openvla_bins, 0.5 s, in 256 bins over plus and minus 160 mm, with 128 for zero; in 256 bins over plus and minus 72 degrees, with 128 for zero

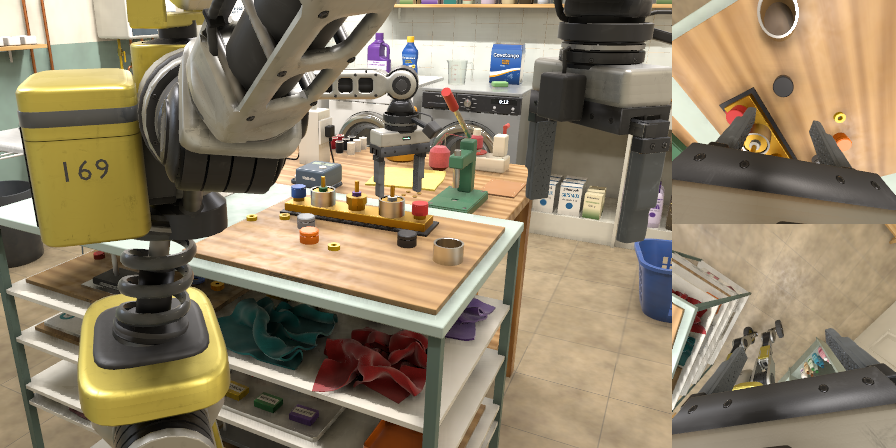R 214 -17 537, 0 94 34, 33 32 -89, 110. L 126 -72 1240, 0 94 34, -91 15 -39, 76. Base. Camera 482, 0 -94 -34

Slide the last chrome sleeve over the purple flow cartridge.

128 128 128 128 128 128 255 183 172 79 128 128 128 175 128 128 128
